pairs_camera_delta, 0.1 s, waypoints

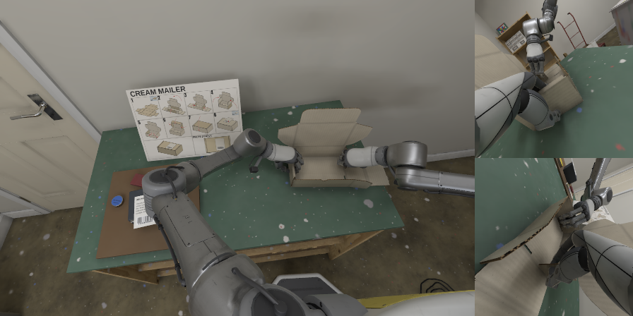R 420 13 896, 6 2 100, -100 0 6, 0, tips 18 40 122, 20 54 123, 7 48 67, -11 46 60. L 207 48 904, 33 51 79, -94 16 29, 9, tips 17 -42 131, 25 -67 134, 7 -68 134, -11 -71 130. Base. Camera 823, -6 -54 -84

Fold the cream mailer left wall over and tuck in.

R: position x=+1 y=+0 z=+2 rotation rx=-0.7 ry=+0.4 rz=-0.1 thumb thumb_x=+2 thumb_y=+27 thumb_z=-14 index index_x=+5 index_y=-24 index_z=-18 middle middle_x=+0 middle_y=+0 middle_z=+1 ring ring_x=+0 ring_y=+0 ring_z=+0 | L: position x=+0 y=+0 z=+0 grip=-9 thumb thumb_x=+0 thumb_y=-17 thumb_z=-7 index index_x=-2 index_y=+13 index_z=-4 middle middle_x=+0 middle_y=+6 middle_z=-2 ring ring_x=+0 ring_y=+3 ring_z=+0 | base forward=+0 left=+0 turn_left=+0.0
